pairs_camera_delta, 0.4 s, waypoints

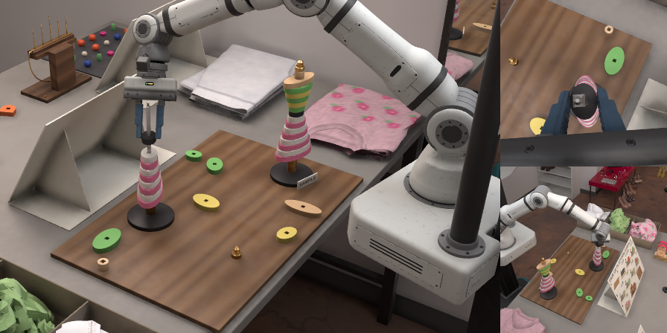R -222 -73 1827, -5 100 3, -100 -5 0, 31. Camera 1144, 4 -85 -52

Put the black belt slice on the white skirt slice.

position x=-1 y=+23 z=+14 rotation rx=+0.1 ry=+0.0 rz=+0.2 grip=-30
